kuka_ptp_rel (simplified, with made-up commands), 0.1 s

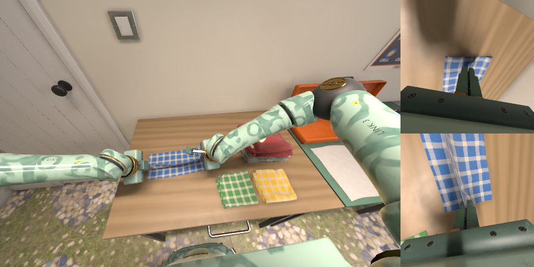R joints 98 23 -126 112 59 -60 32, 469 -67 825, 41 19 -89, 90 6 42, 2. L joints 90 48 -117 122 55 -66 21, 453 175 833, 43 -15 -89, 90 2 43, 2. Torso joints 312. Base. Head -8 48. Camera 154 -11 1346, 66 -9 -74, -14 -99 0

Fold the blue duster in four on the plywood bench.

R: PTP_REL {A1 -0.40, A2 0.01, A3 0.03, A4 0.24, A5 -0.80, A6 -0.47, A7 0.75}
R: GRIP(0.0)
L: PTP_REL {A1 -0.40, A2 0.27, A3 -0.01, A4 0.26, A5 -0.85, A6 0.11, A7 0.33}
L: GRIP(0.0)
